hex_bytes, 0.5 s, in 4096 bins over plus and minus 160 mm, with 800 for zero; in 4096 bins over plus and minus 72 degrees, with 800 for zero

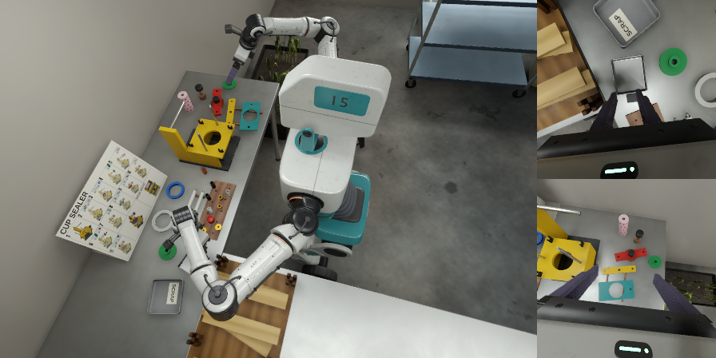R -235 926 1012, -48 87 14, 27 0 96, 128. L -377 1134 289, -9 98 -15, -86 0 51, 44. Base. Camera 1209, -8 89 46, 100 9 0

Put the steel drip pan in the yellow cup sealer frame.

8008008008008008000006E18A283E8059A27F79E9800800800
